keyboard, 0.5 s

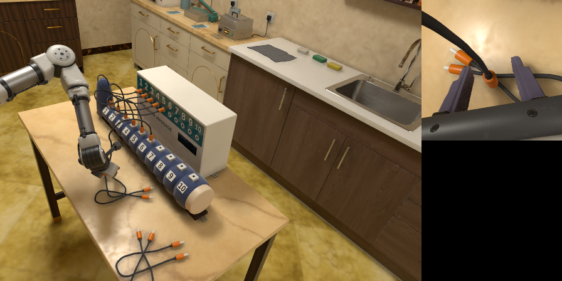R -295 851 883, -1 80 60, 93 23 -30, 50. Base. Camera 1687, 8 59 80, 99 -13 0

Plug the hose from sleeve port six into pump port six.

> a5 s7 x40
